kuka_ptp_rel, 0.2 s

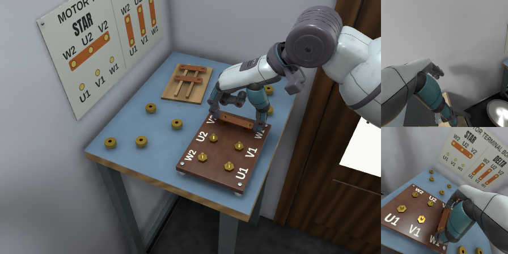R joints 21 23 6 100 24 -74 -1, 670 -408 53, 1 0 -100, 100 -1 1, 52, tips 22 9 153, 22 108 155, 9 55 85. L joints 61 19 -27 91 23 -95 26, 825 151 329, 0 0 -100, -100 0 0, 119, tips 21 13 152, 30 -130 154, 6 -130 154. Torso joints 554. Base. Camera 518 105 570, 33 -62 -71, -90 -43 -4

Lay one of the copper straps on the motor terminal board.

R: PTP_REL {A1 -0.28, A2 -0.12, A3 -0.06, A4 -0.22, A5 -0.11, A6 0.51, A7 -0.06}
R: GRIP(37.0)
